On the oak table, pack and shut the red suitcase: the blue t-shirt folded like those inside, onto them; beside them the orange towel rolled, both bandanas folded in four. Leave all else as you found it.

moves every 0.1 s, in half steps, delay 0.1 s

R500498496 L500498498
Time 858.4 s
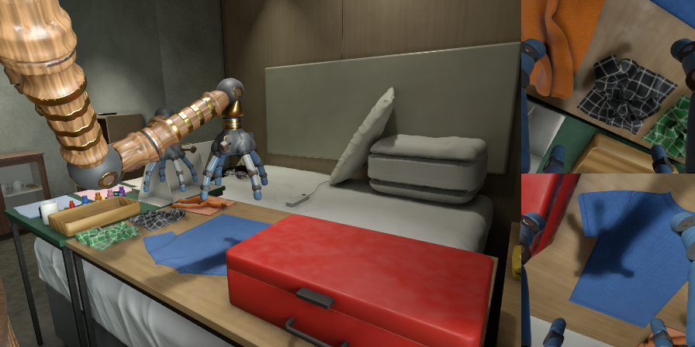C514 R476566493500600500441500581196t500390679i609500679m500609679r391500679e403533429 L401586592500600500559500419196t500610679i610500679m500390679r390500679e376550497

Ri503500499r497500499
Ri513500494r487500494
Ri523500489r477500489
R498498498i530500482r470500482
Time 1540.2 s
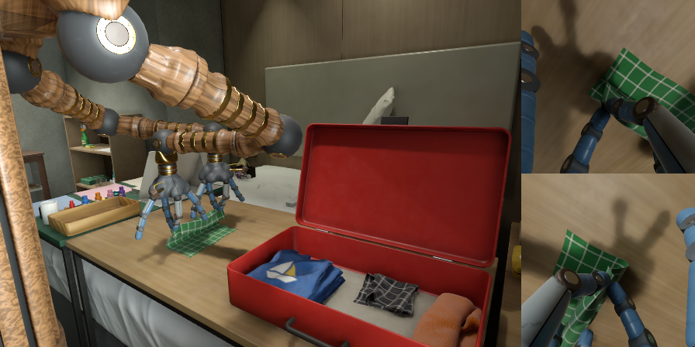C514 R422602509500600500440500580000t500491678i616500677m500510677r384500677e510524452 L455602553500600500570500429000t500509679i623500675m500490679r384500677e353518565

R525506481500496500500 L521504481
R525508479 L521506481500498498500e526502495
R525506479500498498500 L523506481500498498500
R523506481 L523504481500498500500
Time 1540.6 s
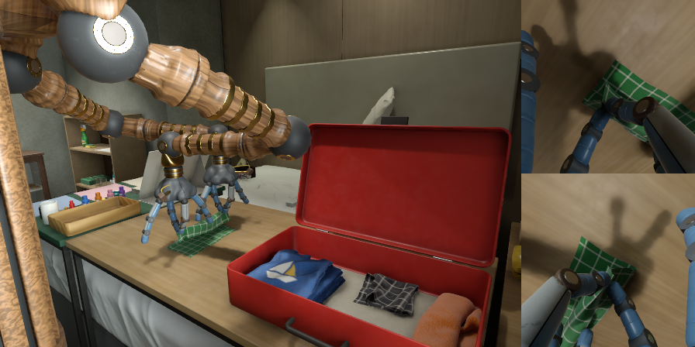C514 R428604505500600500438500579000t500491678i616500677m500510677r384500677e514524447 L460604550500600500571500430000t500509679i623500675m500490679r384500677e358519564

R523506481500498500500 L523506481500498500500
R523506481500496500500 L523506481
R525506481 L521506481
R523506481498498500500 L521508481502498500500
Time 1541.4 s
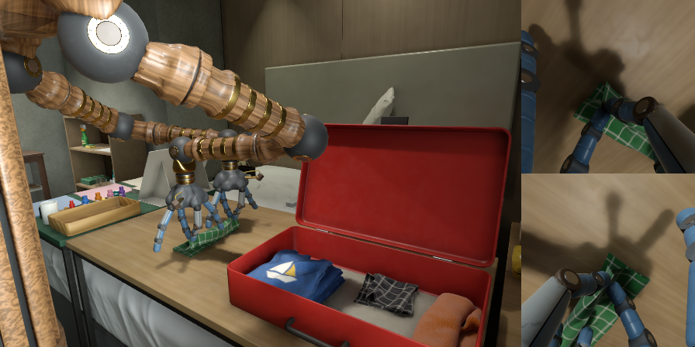C514 R438608498500600500435500576000t500491678i616500677m500510677r384500677e522523437 L469608543500600500573500431000t500509679i623500675m500490679r384500677e368521561

R510518490500498500500 L496520500
R504524494 L490516504
R496522500 L483512511
R488516507 L479508515
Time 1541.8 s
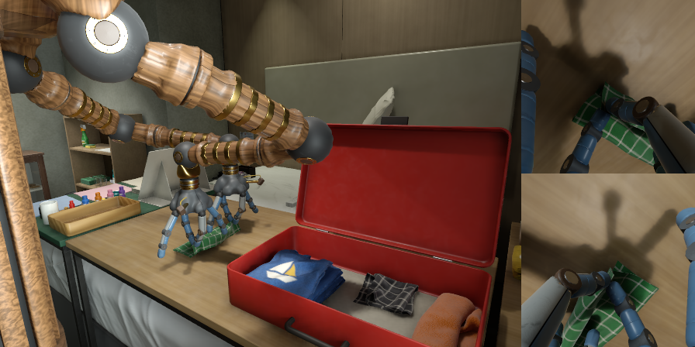C514 R440612496500600500434500575000t500491678i616500677m500510677r384500677e522525435 L468612544499600500573500431000t500509679i623500675m500490679r384500677e366524560

R481510513 L477506515
R477506515 L477506513e484500503
R475506513 L479508513500498500500e486498503
R475508513 L481510511
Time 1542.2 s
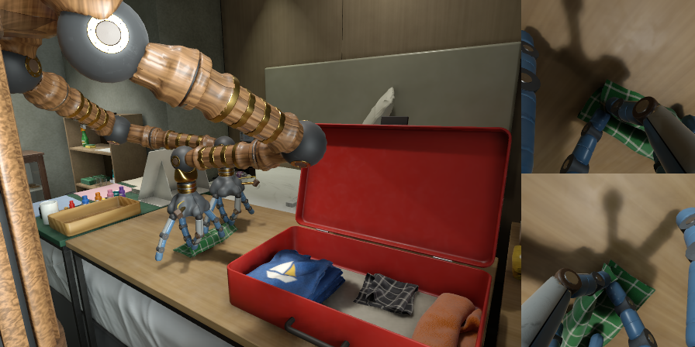C514 R436615499500600499434501576000t500491678i616500677m500510677r384500677e518527440 L463614548500600500573500432000t500509679i623500675m500490679r384500677e361524561

R477510511 L482512509
R482510509 L484510509
R486508507 L488508505
R490504504 L494506502
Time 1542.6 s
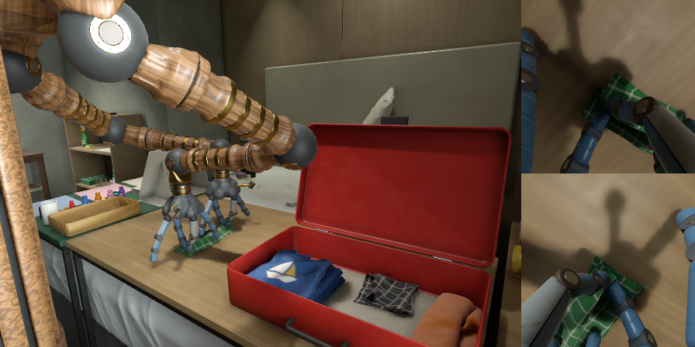C514 R432617502500600499434501576000t500491678i616500677m500510677r384500677e514529443 L459617550500600500573500432000t500509679i623500675m500490679r384500677e358525561

R496502500
L498498498
hold
R500498498
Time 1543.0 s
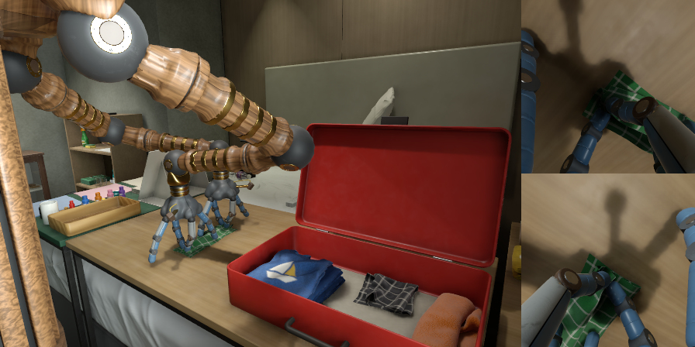C514 R431618503500600500434500576000t500491678i616500677m500510677r384500677e514530443 L459617551500600500573500432000t500509679i623500675m500490679r384500677e357525561

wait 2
R500500498 L500500498
L500502498
L500502498
R500500498 L500502498
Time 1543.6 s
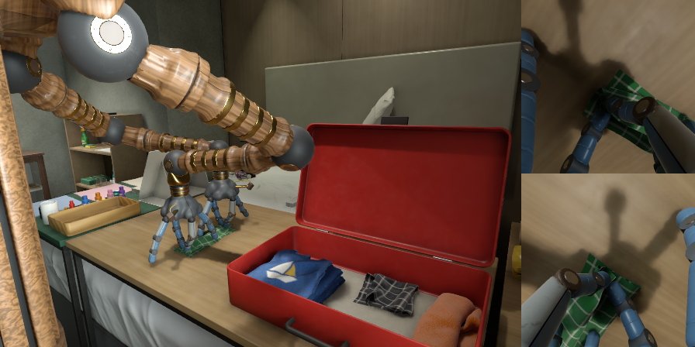C514 R431618503500600500434500576000t500491678i616500677m500510677r384500677e514530443 L459618551500600500573500432000t500509679i623500675m500490679r384500677e357526561

L500502498
hold
R500500496 L500500498
hold
R500500498
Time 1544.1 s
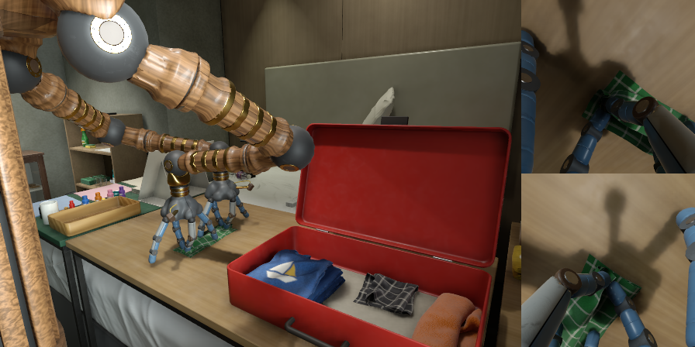C514 R431618503500600500434500576000t500491678i616500677m500510677r384500677e514530443 L459619551500600500573500432000t500509679i623500675m500490679r384500677e357526561

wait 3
R500500498
L498500496
hold
R500500498 L500502498
hold
L500500498
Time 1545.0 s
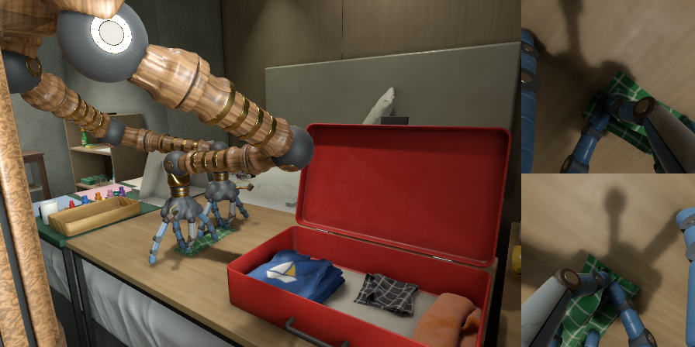C514 R431619503500600500434500576000t500491678i616500677m500510677r384500677e513530443 L459619551500600500573500432000t500509679i623500675m500490679r384500677e357526561

R500500498
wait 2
Li506500497m500523486
Rt500504496i508500496m500491493r492500496 Lt500493494m500513491r492500496
Rt500489500i520500488m500508499r481500490 Lt500510499i511500493m500494497r483500491
Rt500482501i521500487m500520502r478500486 Lt500520500i515500489m500480500r479500487
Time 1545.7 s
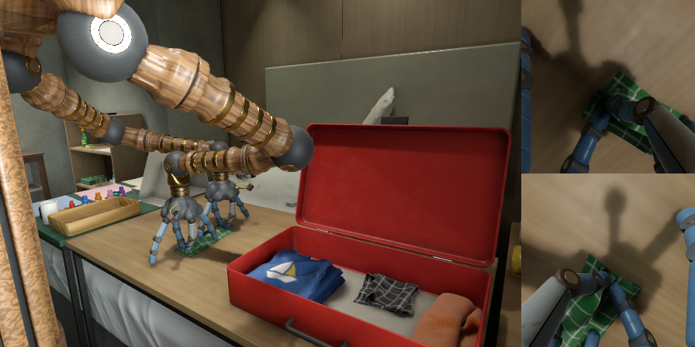C514 R431619503500600500434500576000t500490677i620500675m500510676r380500675e513530443 L459619551500600500573500432000t500510678i627500672m500490678r380500675e357526561

Rt500479503i516500489m500523504r480500486 Lt500520501m500476502r482500488
Ri513500490m500515503 Lt500513501i509500493m500483503r485500489
Rt500495501i509500493r492500494 Lt500507501i507500494m500493501
Rt500499500 Lr496500496
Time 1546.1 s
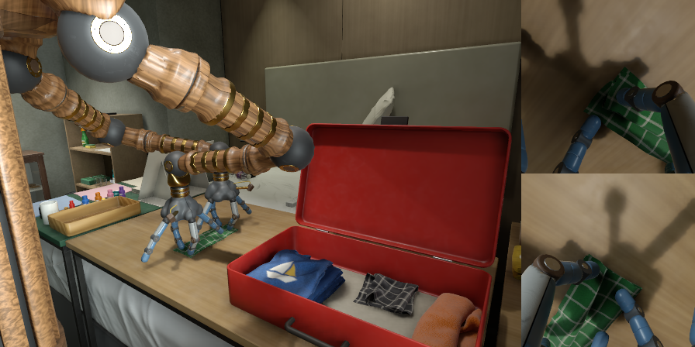C514 R431619503500600500434500576042t500469679i643500660m500530679r356500659e513530443 L459619551500600500573500432042t500531679i642500661m500469679r356500660e357526561

Li503500497r498500498
L500500498r497500497
R500500496 Li502500498
L500502498t500501500i504500497r496500496
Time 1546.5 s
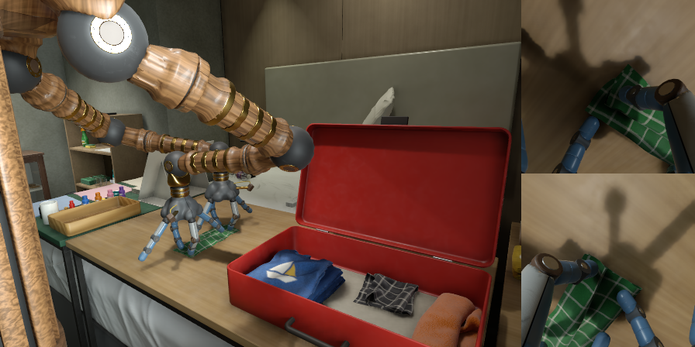C514 R431619503500600500434500576043t500469679i646500658m500531679r354500658e513530443 L459619551500600500573500432044t500532679i643500660m500469679r357500660e357526561

R500502498
Li502500498
Lt500501501r497500497
L500502498
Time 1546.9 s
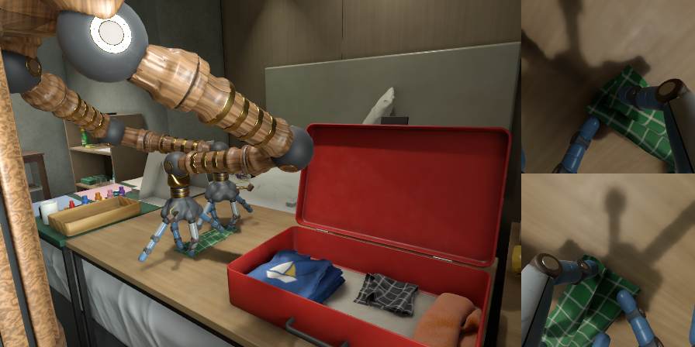C514 R431619503500600500434501576042t500469679i646500658m500531679r354500658e513530443 L459619551500600500573500432044t500532678i647500657m500468679r358500661e357526561

Lt500499500i499500501m500504499r497500498
Rm501500500 L500502498t500496498i494500506m500509496r501500500
Li493500506m500508497r505500504
R498500496t500499501 Lt500498500i492500506m500503499r508500506
L500500498t500500501i493500506m500499501r508500506
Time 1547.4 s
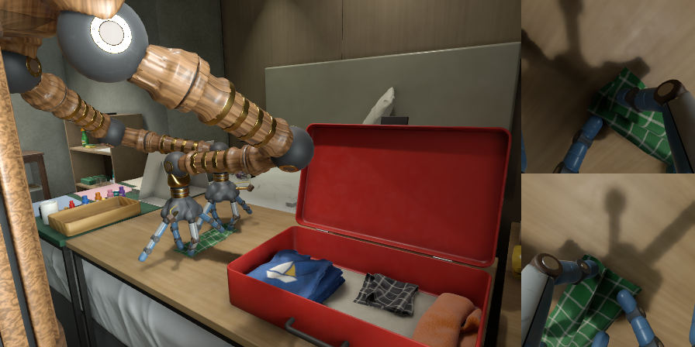C514 R431619503500600500434501576042t500469679i646500658m500531679r354500658e513530443 L459620551500600500573500432033t500528677i639500663m500476676r361500664e357526560

Lt500501501i493500505m500498501r507500505
R500502498 L500502498i497500502m500498501r503500502
Rt500498500 Lt500502501i503500497r499500499
Li510500492m500498501r496500497
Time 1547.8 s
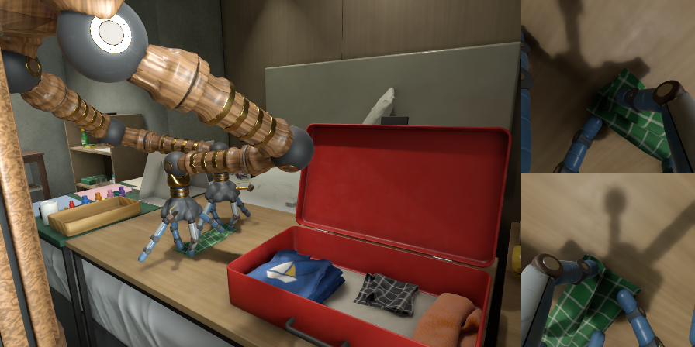C514 R431619503500600499434501576042t500469679i646500658m500531679r354500658e513530443 L459619551500600500573500432034t500528677i630500670m500474677r367500667e357526560

Li511500491r495500496
Li510500492r495500496
R500500496m499501500 Lr496500497
Li507500494m500499501r496500498
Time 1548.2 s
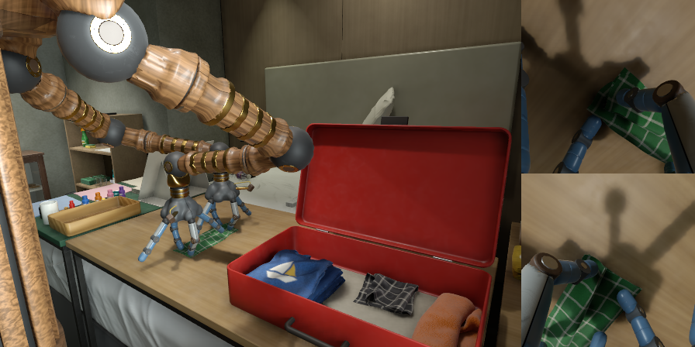C514 R431619503500600500434501576043t500469678i646500658m500531679r354500658e513530443 L459619551500600500573500432035t500528677i638500665m500473678r361500663e357527560

Rt500499501 Li506500495r497500498
hold
Lr499500499
R500498498t500498501 L500500498i503500497
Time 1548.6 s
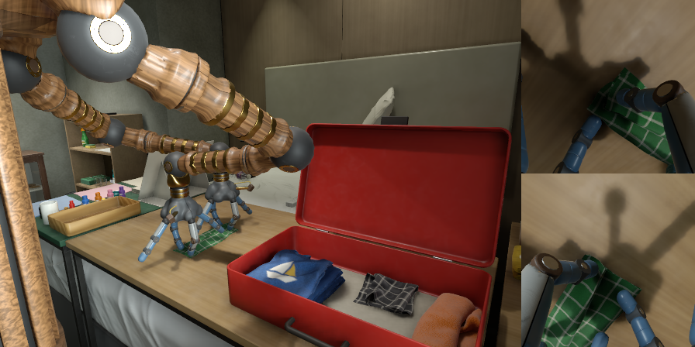C514 R431619503500600500434501575043t500469679i646500658m500531679r354500658e513530443 L459619551500600500573500432035t500528677i642500661m500473678r358500661e358526560

R500496498 L500496498r499500499
R500492498t500498501 L500490498
R500486498m501500500 L500484498
R500484498t500501500 L500480498
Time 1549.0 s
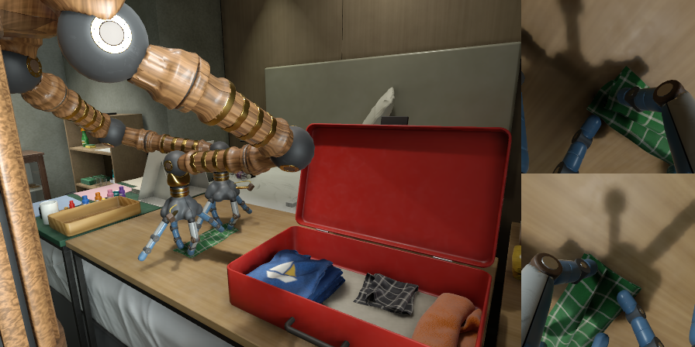C514 R431617503500600500434500575045t500467680i646500658m500532679r354500658e514530443 L459618551500600500573500432038t500530678i640500663m500472679r357500660e357526561

R502484498500498500500 L500482498t500502501i505500496m500496500r497500497
Rt500501499 L500488496
Li505500496
L500498498i504500496
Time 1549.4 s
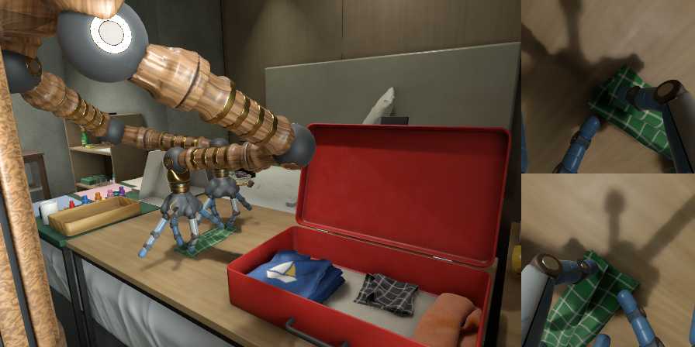C514 R431615503500600500434500575044t500468679i646500658m500532679r354500657e514529443 L459615551500600500573500432043t500531679i643500660m500469679r355500658e357525561

hold
R500498496t500502500m500497500 Lt500497500m500502500
R500496496t500505500m500495500 L500496496t500498499m500502499
R502494496m500495500 L500494494500500498500t500494497i497500503m500509496r502500502
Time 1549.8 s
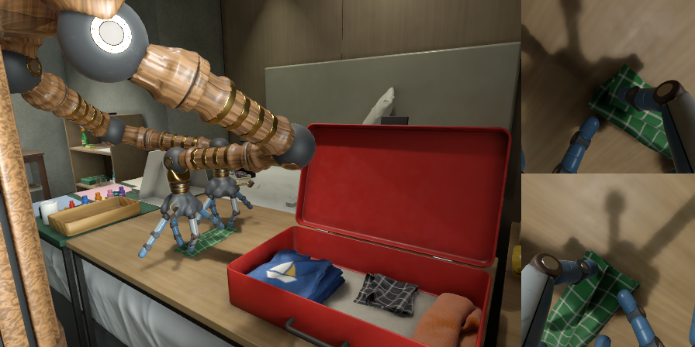C514 R431615502500600500434500575039t500471679i646500658m500529679r354500657e514529443 L459615551500600500573500432040t500529679i646500657m500470678r354500657e357525561

R504492496t500505500m500495500 L502492492498500498500t500497500i501500500m500504500r499500500
R506492496500498498500t500505500m500495500 L502490492498498498500t500496499i498500502m500504499r502500502
R510492496t500501500m500497499 L502488490498498498500t500492497i496500504m500510496r507500506
R510492496498498498500t500506497i498500502m500491495r503500503 L503488488498498496500t500501500i501500499m500499500r500500499
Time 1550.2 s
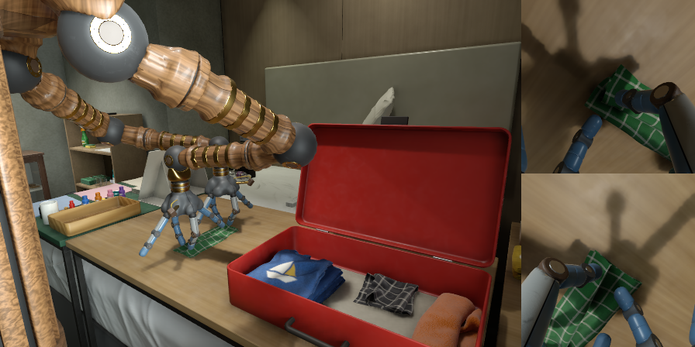C514 R433614502501600499433501574028t500476679i646500658m500524679r354500657e515528443 L460613549502600499574498433026t500523676i643500660m500477676r357500660e356525561

R508496496498498498500t500502499i499500500m500497499r500500501 L505492488496496496500t500498500i501500499m500503499r501500501
R506502496498498498500t500505498i498500502m500493497r503500503 L505498488t500505503i503500497m500494504r496500496
R504508496t500508496i496500504m500489494r505500504 L504506490498498498500t500500501i500500499m500500501r499500499e506502498
R502510498t500509495i493500505m500486492r509500507 L504512494t500503501i502500498m500496502r498500498
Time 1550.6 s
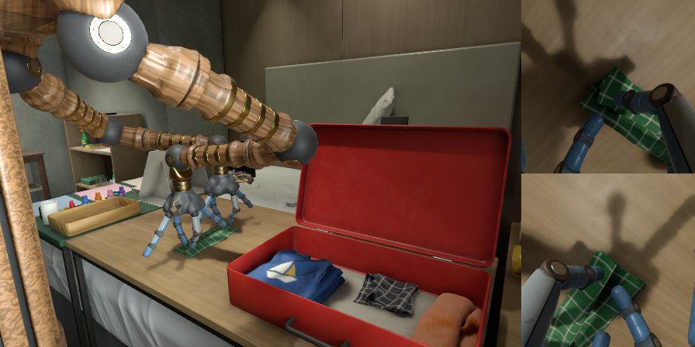C514 R434614502502600498432503573013t500483676i642500661m500515674r358500661e516527443 L461613547504600496575495434030t500525678i644500659m500476678r356500659e356526561

R500512498t500495503i504500496m500508504r496500497 L502516496r498500499
R498512498t500494503i505500495m500508505r495500496 L500516496
R498510498t500493505i507500494m500512507r493500494 L500512498
R500508498t500497502 L500510498
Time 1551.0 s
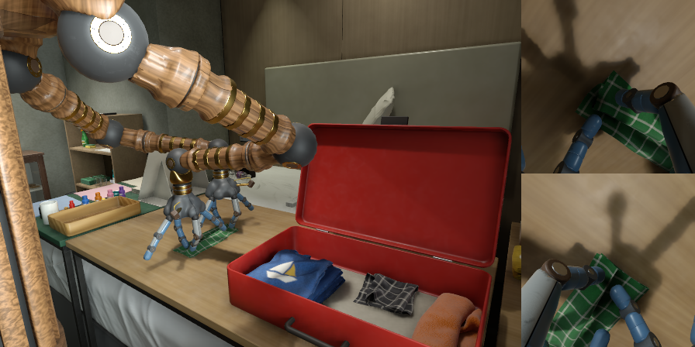C514 R434617502502600498432503573020t500480677i644500659m500519677r355500658e515528443 L461617547504600496575494435033t500526678i646500657m500474678r353500657e356528560

R500506498 L500508496
R500504496r497500497 L500506496
R500502496
hold
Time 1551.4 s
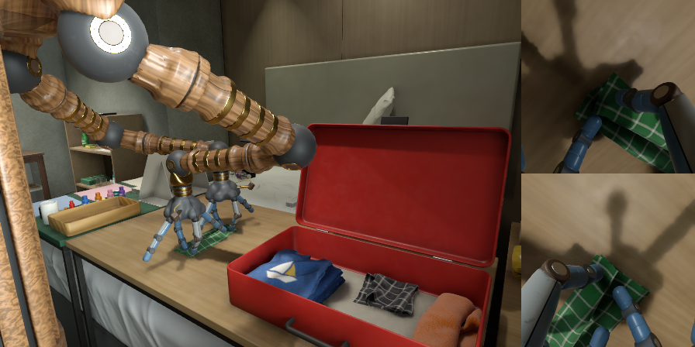C514 R434618502502600498432503573025t500478679i646500658m500522679r356500660e515529442 L461618547504600496575494434033t500526678i646500657m500474678r354500657e356529559

hold
R498500498
L500500498
R500502498 L500502498
L500504498
hold
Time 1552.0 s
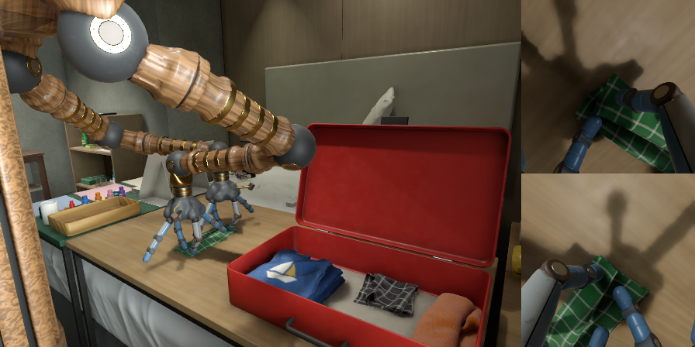C514 R434619502502600498432503573025t500478679i646500658m500522679r356500660e515529442 L461619547504600496575494435033t500526678i646500657m500474678r354500657e356529559

Lm500499501
hold
hold
R500500498 Lm500498502
L500502496
R500502498
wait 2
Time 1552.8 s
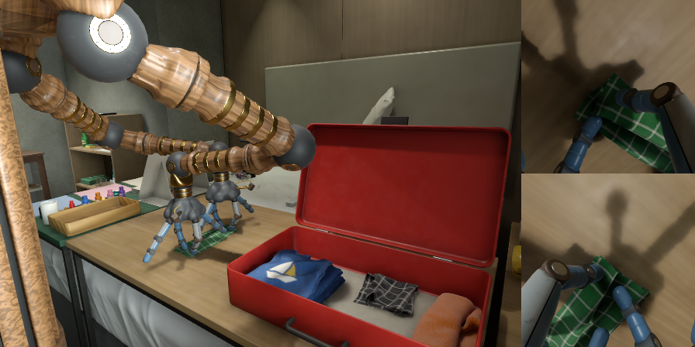C514 R434619502502600498432503573024t500478679i646500658m500522678r356500660e514529442 L461619547504600497575495434033t500526678i646500657m500474678r354500657e356529559

Lm500497501
hold
Rm499501501 Lm500497502
Lm500497502
hold
R500502496
hold
Rm499502501
hold
Rm500502501 Lm500496502
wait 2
R500502500t500494500m500508501 L500502498500500500500t500506501m500490502
R498502502500500500500t500489500m500516500 L498502500502500502500t500512500m500482501
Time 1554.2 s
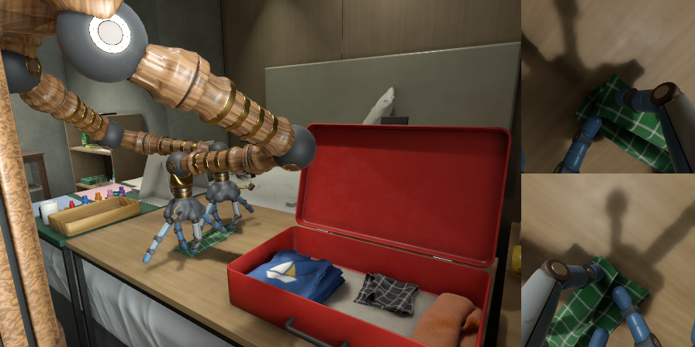C514 R434619502502600498432503573026t500476679i646500658m500522678r356500660e514530442 L461619547504600497575495434036t500528679i646500657m500473679r354500657e357529559

R496502502502500502500t500485500m500524500 L496502502504500504500t500516500m500474501
R496502502t500483500m500529500 L494502504504500504500t500514500m500472501
R496502502502500502500t500481500m500531499 L494502502502500504500m500477500
R496500502t500478500m500530499 L494502502m500484500
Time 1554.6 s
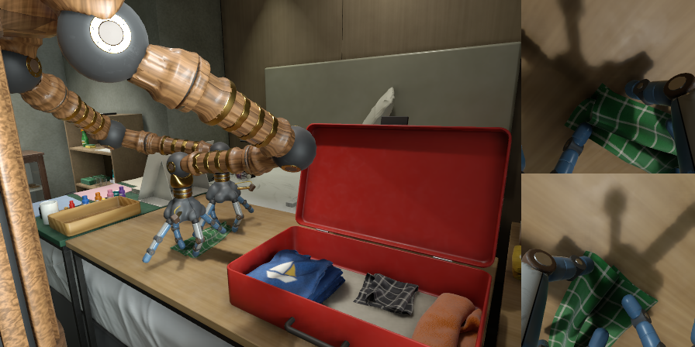C514 R433619503501600499432501573075t500456678i646500658m500551677r356500660e514530442 L460619548501600499575499434079t500546679i646500657m500447678r354500657e358528560

R496500502t500482500m500522499 L494502502m500491500
R496502504t500487500 L494504502m500497501
R494502504t500505499i499500501m500497501r499500499 L496504502m500501502
R496500504t500515498i494500505m500482500r502500502 L496502502m500503502
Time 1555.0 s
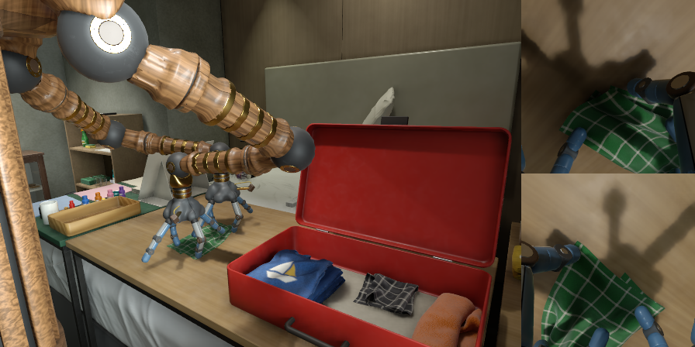C514 R432620504500600499432501573108t500441678i646500658m500568676r356500660e513530443 L459619548500600500575499434084t500547679i646500657m500443678r354500657e358528560

R496500504t500521496i492500506m500474498r506500505 L494504502m500504502
R498502502t500514497i492500506r508500507 L494504502m500504502
R496502502t500510498i492500506m500485498r509500507 L494504502m500504502
R496500504t500505501i492500505m500495501r508500506 L496506502m500504502
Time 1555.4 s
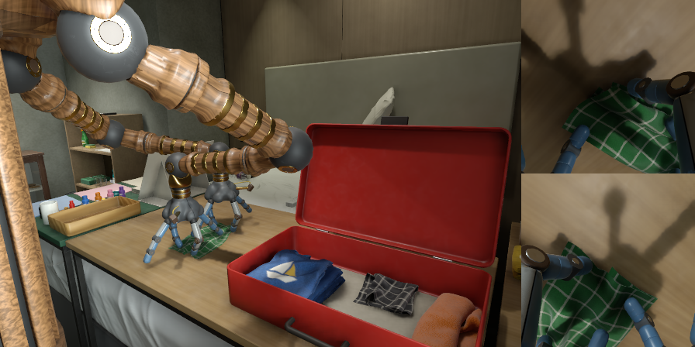C514 R431620505500600499432501573062t500462674i636500665m500543674r365500667e513531443 L458619550500600500575500434078t500547679i646500657m500449679r354500657e357528560

R496500504t500501502i492500505m500500502 L496506500m500503501
R496500504t500500502i492500505m500503502r503500502 L496504500t500496499i499500501m501504499
R496502502t500500502i494500504r501500500 L496504500t500493498i493500506m501508497r504500503
R496504502t500499502m500505503r497500498 Lt500495499m501506498r507500506
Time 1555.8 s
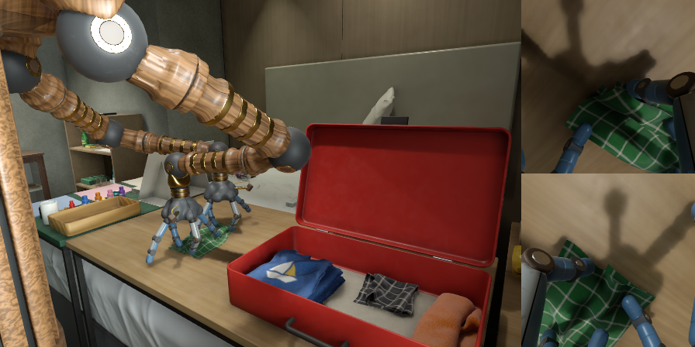C514 R430620506501600499432501573058t500464676i626500671m500542676r370500671e512531445 L458619550500600500575500434068t500543678i644500659m500455678r355500659e356528560

R496504502i501500500 L498504496i492500506m500502500r507500506
R496504502i506500497r497500497 Li492500506m500499501r507500506
R494504502t500500501i509500495r494500495 Li495500504r503500502
R494504504i508500494r493500494 Lt500501501i499500501m499498502r498500498
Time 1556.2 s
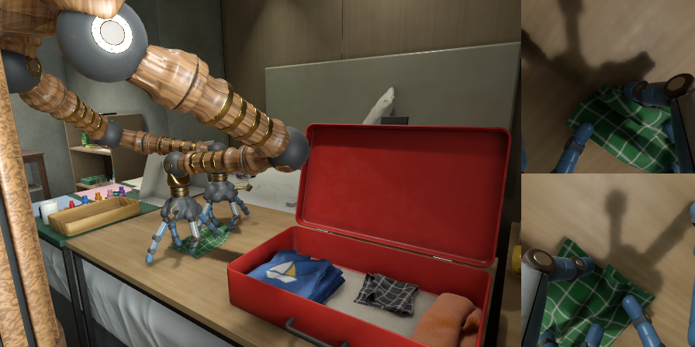C514 R429620507501600499432501573061t500463678i631500669m500543677r368500669e511531446 L457620550500600499575499434064t500541678i635500666m501458677r363500665e355528560

R496502504i507500495m500504502r490500492 L500504498i503500498r496500496
R496504502i506500495 Li504500497r493500494
R496504500i505500496r492500494 L500504496i504500497r492500494
Ri504500497 Li504500497
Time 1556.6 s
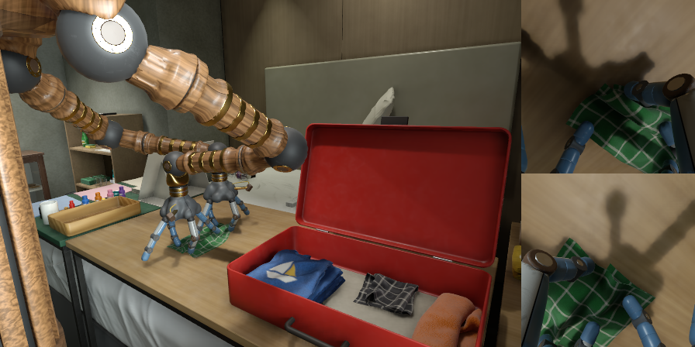C514 R429619508500600499432501573061t500463678i639500663m499543677r361500664e510531446 L458619550500600500575499434064t500541678i638500664m500458677r363500665e356528560

R500502498i503500498r495500496 L500502496i503500497r493500494
R500502498 Li503500498
Ri501500499r498500498
hold
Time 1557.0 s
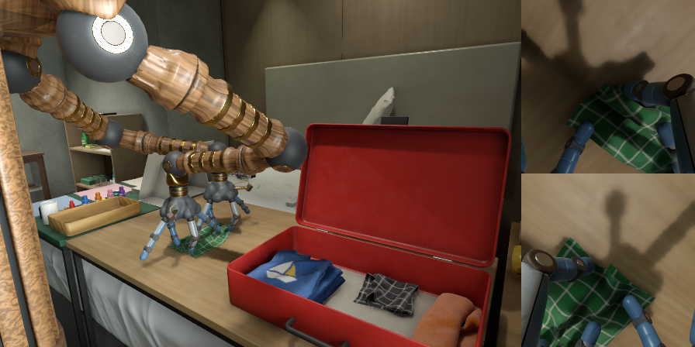C514 R429619508500600500432501573061t500463678i642500661m500544678r357500660e510531446 L458619550500600500575500434064t500541679i643500660m500458678r360500662e356528560

Ri501500499 Li501500499
hold
hold
L500500498500502500500r496500496
R500502498502500500500 L500496498502502500500
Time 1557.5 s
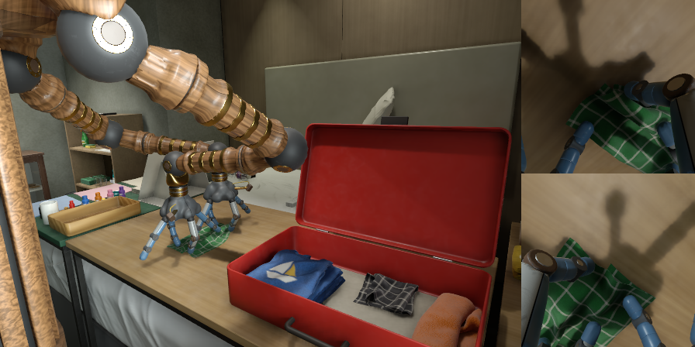C514 R429619508500600500432500573061t500463678i643500660m500544678r359500662e510531446 L458619550500600500575500434065t500541679i644500660m500458678r359500662e356528560

R500500498504502502500 L502490498504504502500
R500500496506504504500 L502484498504506504500t500499500
R502498496508506506500 L502480496506506506500
R502498496508506506500 L502480494508508508500t500505500i502500498m500497500r495500496
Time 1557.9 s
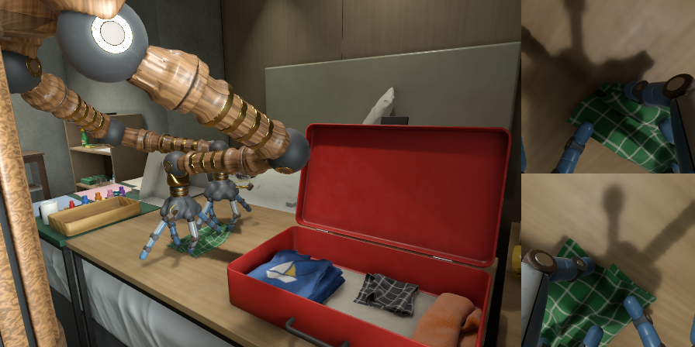C514 R429619508498600503434496575064t500463678i643500660m500546679r359500662e512532443 L458617550497600503572504431065t500541679i644500660m500456679r361500663e358526561

R502498494510506506500t500488501i503500497m500501500r495500496 L500482492510510508500
R502496496510506506500t500479500m500507500 L498484490510510508500t500505500r495500496
R502496496510506508500t500476500m500508500 L497488488508510508500r496500496
R504498496510508508500t500482500 L499492488508512508500
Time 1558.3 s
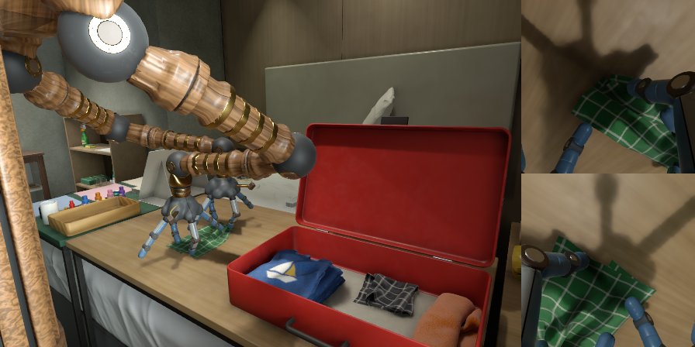C514 R429618508493599510438488578086t500447678i645500658m500552679r355500658e515534437 L457613549492599510566513426074t500547679i646500658m500453679r356500659e363522562

R504498496510508506500t500488500 L498496490510512508500
R504500496510506506500t500492501 L498500492510510506500e530488499
R504500496510506508500t500494502 L500504494508510506500e528488499
R502500496510506508500t500496502 L500506496508510506500
